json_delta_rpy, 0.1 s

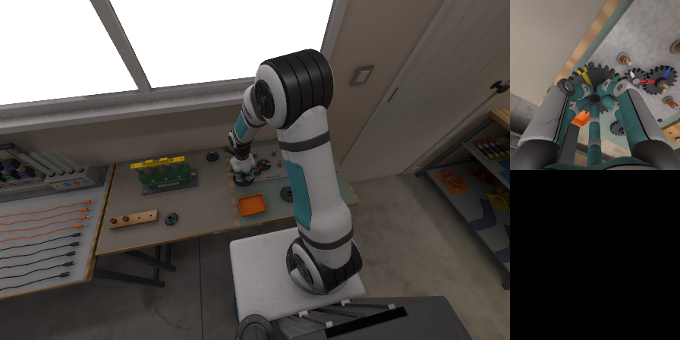R 498 124 89, 0 1 -100, -26 -97 -1, 21, tips 0 -18 146, 17 -6 146, 11 15 146, -12 15 146, -17 -5 146. Base. Head -12 56. Camera 13 174 854, 54 -12 -83, -21 -98 0

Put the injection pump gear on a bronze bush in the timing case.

{"arm": {"position": {"x": 8.1, "y": -21.5, "z": 0.5}, "rotation": {"roll": -0.3, "pitch": 0.1, "yaw": 1.3}, "grip": 0.04}}
